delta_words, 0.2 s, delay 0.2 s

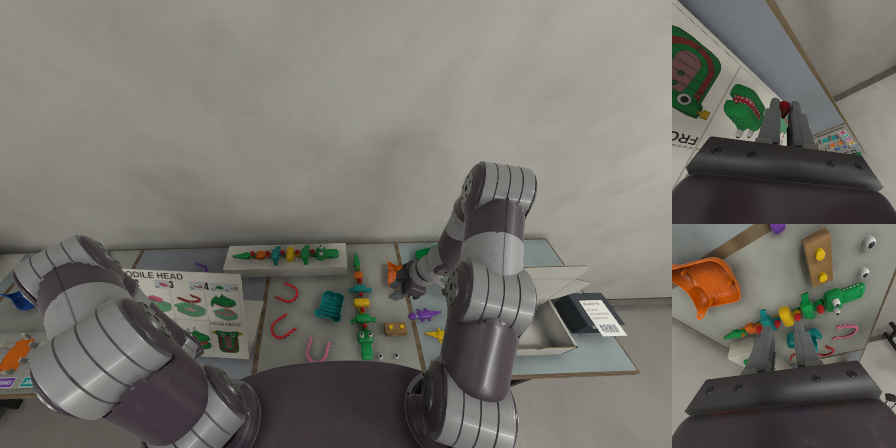R 185 759 376, -38 92 8, -18 1 -98, 29. L -424 798 185, -39 92 11, -69 -21 -69, 15. Base. Head -2 49. Camera 900, 0 76 65, 100 0 0

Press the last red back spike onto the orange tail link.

R right 0 L right 107 up 9 away 8 tipnear 4 cw 2 tipright 1 close 15 B500500500
